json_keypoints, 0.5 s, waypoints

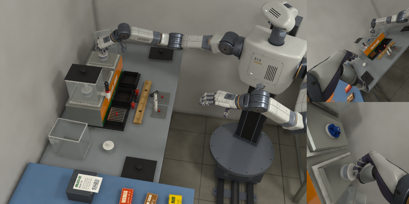R 305 -916 238, -23 -42 -88, 77 -63 10, 3, tips 14 35 124, 24 54 125, 6 53 125, -10 43 56, -22 42 51. L 572 -85 458, 0 -36 -93, 0 93 -36, 96, tips 15 12 123, 21 -106 124, 4 -106 125, -13 -107 122, -28 -104 102. Base. Camera 1542 194 1527, -59 -35 -73, -52 85 1
{"right": {"points": [332.1, -865.4, 343.3, 295.9, -908.6, 236.7, 313.9, -923.2, 239.0], "thumb": [14.1, 35.3, 124.0], "index": [23.7, 53.9, 124.7], "middle": [6.1, 53.2, 124.8], "ring": [-9.8, 43.1, 56.0], "little": [-21.8, 41.9, 50.9]}, "left": {"points": [571.8, -42.1, 570.3, 571.8, -31.4, 437.5, 572.2, -139.6, 479.4], "thumb": [15.0, 12.0, 123.1], "index": [21.1, -105.6, 124.2], "middle": [4.0, -106.2, 125.3], "ring": [-12.6, -106.9, 121.5], "little": [-28.1, -104.4, 102.2]}, "base": [0.0, 0.0, 0.000]}

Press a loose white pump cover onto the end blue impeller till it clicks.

{"right": {"points": [333.4, -866.9, 349.3, 297.8, -909.8, 242.5, 313.3, -922.3, 244.3], "thumb": [14.9, 39.9, 123.3], "index": [23.5, 53.0, 125.1], "middle": [6.1, 51.3, 124.2], "ring": [-9.8, 42.1, 58.2], "little": [-20.9, 40.9, 53.0]}, "left": {"points": [572.9, -44.7, 570.0, 572.7, -33.8, 437.2, 573.2, -142.0, 478.9]}, "base": [0.2, 0.1, 0.000]}
